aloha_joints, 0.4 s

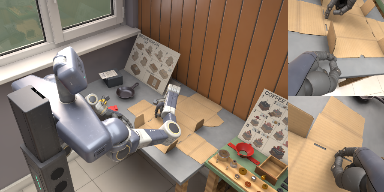R joints 5 71 -65 42 73 -77 -45, 599 -28 31, -7 -29 -96, 23 93 -30, 0, tips 33 78 94, 29 109 122, 5 40 64, -10 38 59, -22 38 55. L joints 29 -5 -17 118 46 -94 23, 353 70 47, -26 -80 -54, -94 7 34, 0, tips 33 -78 94, 29 -110 121, 5 -40 64, -10 -38 59, -22 -38 55. Torso joints 447. Base. Camera -392 -818 1175, 57 55 -61, 70 -72 1
[0.514, -0.095, -0.301, 2.065, 0.809, -1.644, 0.400, 0.00, 0.033, -0.078, 0.094, 0.029, -0.110, 0.121, 0.005, -0.040, 0.064, -0.010, -0.038, 0.059, -0.022, -0.038, 0.055, 0.088, 1.243, -1.136, 0.734, 1.276, -1.351, -0.779, 0.00, 0.033, 0.078, 0.094, 0.029, 0.109, 0.122, 0.005, 0.040, 0.064, -0.010, 0.038, 0.059, -0.022, 0.038, 0.055, 0.447, 0.000, 0.000, 0.000]

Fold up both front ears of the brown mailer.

[0.477, -0.073, -0.347, 2.002, 0.804, -1.528, 0.460, 0.00, 0.033, -0.078, 0.095, 0.029, -0.109, 0.121, 0.005, -0.040, 0.064, -0.010, -0.038, 0.058, -0.022, -0.037, 0.055, 0.061, 1.243, -1.161, 0.697, 1.254, -1.356, -0.773, 0.00, 0.033, 0.078, 0.095, 0.029, 0.113, 0.120, 0.005, 0.040, 0.064, -0.010, 0.038, 0.059, -0.022, 0.038, 0.055, 0.446, 0.000, 0.000, 0.000]
